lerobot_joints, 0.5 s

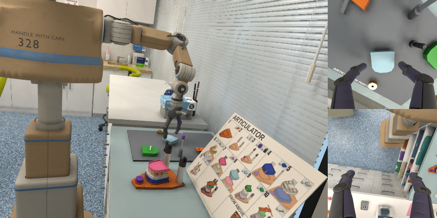R joints 142 28 -99 117 -84 49 88, 285 -196 424, 0 0 -100, 0 100 0, 126, tips 0 -74 146, 0 74 147. L joints 89 103 -123 111 -57 -11 -143, 146 549 56, 0 0 -100, 54 -84 0, 75, tips 0 46 146, 0 -46 146. Torso joints 674. Base. Camera 1106 102 509, -88 36 -30, 33 93 15
{"right_j1.pos": 142.5, "right_j2.pos": 28.1, "right_j3.pos": -98.6, "right_j4.pos": 116.9, "right_j5.pos": -84.0, "right_j6.pos": 48.6, "right_j7.pos": 88.0, "right_grip.pos": 100, "right_thumb_x.pos": 0.0, "right_thumb_y.pos": -74.4, "right_thumb_z.pos": 146.1, "right_index_x.pos": 0.0, "right_index_y.pos": 73.6, "right_index_z.pos": 146.7, "left_j1.pos": 88.5, "left_j2.pos": 102.6, "left_j3.pos": -123.2, "left_j4.pos": 110.9, "left_j5.pos": -56.9, "left_j6.pos": -11.4, "left_j7.pos": -142.7, "left_grip.pos": 59, "left_thumb_x.pos": 0.0, "left_thumb_y.pos": 45.8, "left_thumb_z.pos": 145.9, "left_index_x.pos": 0.0, "left_index_y.pos": -45.5, "left_index_z.pos": 146.2, "t1.pos": 673.9, "forward.pos": 0.0, "left.pos": 0.0, "turn_left.pos": 0.0}

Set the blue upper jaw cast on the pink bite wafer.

{"right_j1.pos": 142.5, "right_j2.pos": 28.0, "right_j3.pos": -98.5, "right_j4.pos": 116.9, "right_j5.pos": -84.0, "right_j6.pos": 48.6, "right_j7.pos": 88.0, "right_grip.pos": 100, "right_thumb_x.pos": 0.0, "right_thumb_y.pos": -74.4, "right_thumb_z.pos": 146.1, "right_index_x.pos": 0.0, "right_index_y.pos": 73.6, "right_index_z.pos": 146.8, "left_j1.pos": 87.5, "left_j2.pos": 100.9, "left_j3.pos": -126.1, "left_j4.pos": 109.6, "left_j5.pos": -52.9, "left_j6.pos": -11.6, "left_j7.pos": -142.8, "left_grip.pos": 59, "left_thumb_x.pos": 0.0, "left_thumb_y.pos": 46.1, "left_thumb_z.pos": 145.9, "left_index_x.pos": 0.0, "left_index_y.pos": -45.2, "left_index_z.pos": 146.2, "t1.pos": 673.8, "forward.pos": 0.0, "left.pos": 0.1, "turn_left.pos": 0.0}
